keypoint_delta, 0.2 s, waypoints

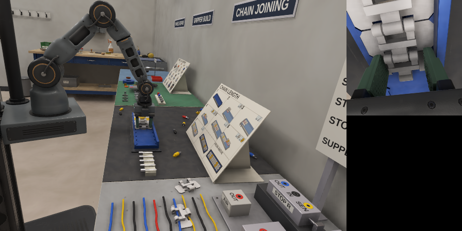R -110 414 1016, 0 100 1, 98 -1 20, 53. Base. Camera 456, 3 33 94, 100 -8 0

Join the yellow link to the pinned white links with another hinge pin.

R497475507499501503500501497 B500500500
